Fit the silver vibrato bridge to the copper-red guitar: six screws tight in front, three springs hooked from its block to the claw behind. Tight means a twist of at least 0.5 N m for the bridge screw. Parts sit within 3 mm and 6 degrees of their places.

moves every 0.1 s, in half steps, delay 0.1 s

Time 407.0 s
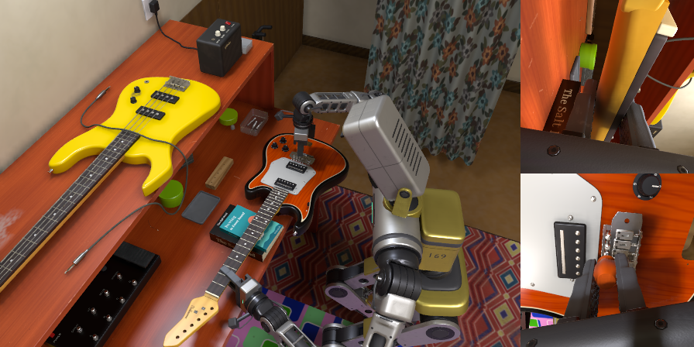C547 R530819572497600495525506597017e597787598 L467821452432501573503400505022e555824361

R499506499498624493500
R499506499498624493500
R499506499498624493500
R499506499498624493500
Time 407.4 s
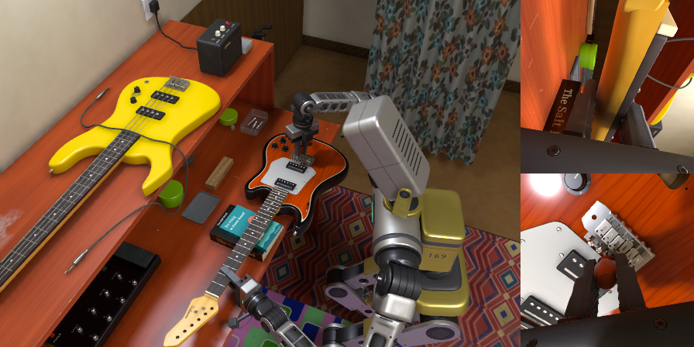C547 R530819572497600495586505550017e597787598 L467821452432502573503400505022e555824361

R497506500498624493500
R497506500498624493500
R499506501497624492500
R499506501497624492500
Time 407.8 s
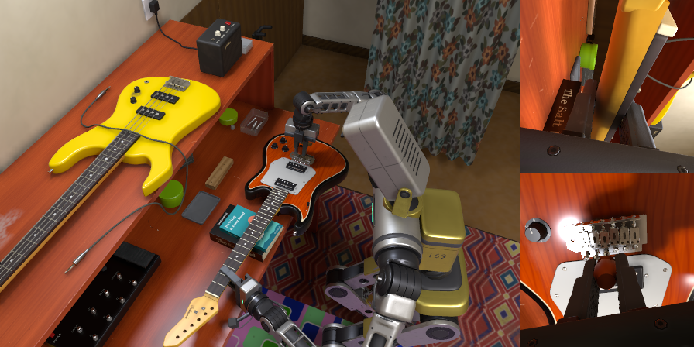C547 R530820572497600495589500454017e597786598 L467821452432502573503400505022e555824361

R499506501498624490500
R499506501497624492500
R500506500497624492500
R500506500497624492500
